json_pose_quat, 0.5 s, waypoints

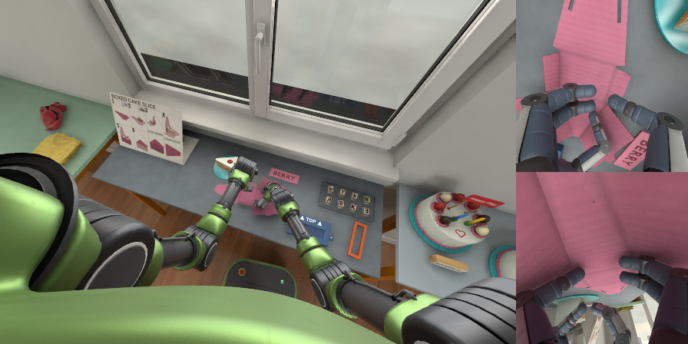R 477 90 8, 1 53 -85, -98 15 9, 43, tips 0 -31 129, 12 29 131, -12 30 130. L 516 150 40, -16 -3 -99, 98 10 -16, 14, tips 0 16 129, 12 -15 130, -12 -15 131. Base. Camera 95 14 960, 48 10 -87, 21 -98 0
{"right": {"position": [0.477, 0.090, 0.008], "rotation": [0.180, -0.617, 0.737, 0.210], "gripper": 0.043, "thumb": [0.000, -0.031, 0.129], "index": [0.012, 0.029, 0.131], "middle": [-0.012, 0.030, 0.130]}, "left": {"position": [0.516, 0.150, 0.040], "rotation": [0.050, -0.667, -0.740, 0.064], "gripper": 0.014, "thumb": [0.000, 0.016, 0.129], "index": [0.012, -0.015, 0.130], "middle": [-0.012, -0.015, 0.131]}, "base": [0.000, 0.000, 0.000]}

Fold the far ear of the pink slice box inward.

{"right": {"position": [0.473, 0.089, -0.002], "rotation": [0.168, -0.615, 0.739, 0.218], "gripper": 0.049, "thumb": [0.000, -0.036, 0.132]}, "left": {"position": [0.547, 0.149, 0.023], "rotation": [0.120, -0.642, -0.745, 0.137], "index": [0.012, -0.015, 0.131]}}
